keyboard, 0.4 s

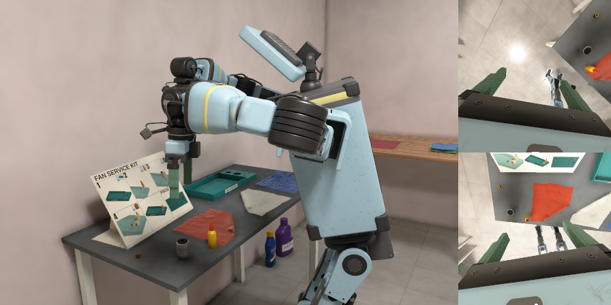R -156 215 1282, 0 100 0, 27 0 96, 110. L -131 292 864, -6 100 -3, 15 4 99, 110. Base. Camera 635, -1 24 97, 100 4 0

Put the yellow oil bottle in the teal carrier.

L> a14 f97 w18 e2 j4
